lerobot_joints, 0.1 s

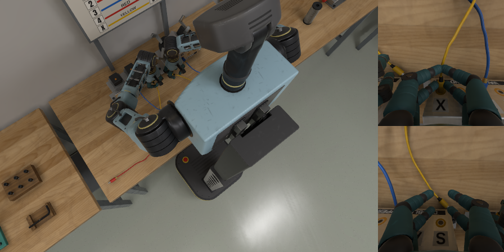R joints 50 18 -82 75 54 -76 -33, 453 -58 58, 0 0 -100, -4 100 0, 25, tips 19 -21 131, 19 21 131, -19 20 131, -19 -20 131. L joints 44 17 -71 74 47 -80 -36, 466 67 62, 1 0 -100, -2 100 0, 0, tips 19 6 127, 19 -4 127, -19 -11 129, -19 11 129. Torso joints 900. Base. Camera -114 265 1147, 25 -18 -95, -60 -80 -1
{"right_j1.pos": 50.3, "right_j2.pos": 18.1, "right_j3.pos": -81.9, "right_j4.pos": 75.1, "right_j5.pos": 54.3, "right_j6.pos": -76.0, "right_j7.pos": -33.4, "right_grip.pos": 22, "right_thumb_x.pos": 18.7, "right_thumb_y.pos": -20.6, "right_thumb_z.pos": 131.2, "right_index_x.pos": 18.6, "right_index_y.pos": 20.5, "right_index_z.pos": 131.2, "right_middle_x.pos": -18.6, "right_middle_y.pos": 20.4, "right_middle_z.pos": 131.1, "right_ring_x.pos": -18.6, "right_ring_y.pos": -19.9, "right_ring_z.pos": 130.8, "left_j1.pos": 44.1, "left_j2.pos": 17.0, "left_j3.pos": -70.7, "left_j4.pos": 73.9, "left_j5.pos": 46.8, "left_j6.pos": -80.2, "left_j7.pos": -35.8, "left_grip.pos": 0, "left_thumb_x.pos": 18.8, "left_thumb_y.pos": 6.1, "left_thumb_z.pos": 126.5, "left_index_x.pos": 18.6, "left_index_y.pos": -3.8, "left_index_z.pos": 126.6, "left_middle_x.pos": -18.6, "left_middle_y.pos": -11.4, "left_middle_z.pos": 129.2, "left_ring_x.pos": -18.6, "left_ring_y.pos": 11.5, "left_ring_z.pos": 129.3, "t1.pos": 900.0, "forward.pos": 0.0, "left.pos": 0.0, "turn_left.pos": 0.0}

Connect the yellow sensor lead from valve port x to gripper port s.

{"right_j1.pos": 49.2, "right_j2.pos": 22.1, "right_j3.pos": -83.8, "right_j4.pos": 81.6, "right_j5.pos": 53.5, "right_j6.pos": -75.7, "right_j7.pos": -37.5, "right_grip.pos": 23, "right_thumb_x.pos": 18.8, "right_thumb_y.pos": -20.9, "right_thumb_z.pos": 131.3, "right_index_x.pos": 18.6, "right_index_y.pos": 21.3, "right_index_z.pos": 131.1, "right_middle_x.pos": -18.6, "right_middle_y.pos": 20.6, "right_middle_z.pos": 131.3, "right_ring_x.pos": -18.6, "right_ring_y.pos": -20.3, "right_ring_z.pos": 130.9, "left_j1.pos": 44.1, "left_j2.pos": 17.1, "left_j3.pos": -70.7, "left_j4.pos": 74.0, "left_j5.pos": 46.8, "left_j6.pos": -80.3, "left_j7.pos": -35.6, "left_grip.pos": 0, "left_thumb_x.pos": 18.5, "left_thumb_y.pos": -20.1, "left_thumb_z.pos": 107.9, "left_index_x.pos": 18.6, "left_index_y.pos": 32.9, "left_index_z.pos": 90.9, "left_middle_x.pos": -18.6, "left_middle_y.pos": 33.4, "left_middle_z.pos": 87.6, "left_ring_x.pos": -18.6, "left_ring_y.pos": -33.8, "left_ring_z.pos": 87.5, "t1.pos": 900.0, "forward.pos": 0.3, "left.pos": 0.0, "turn_left.pos": 0.0}
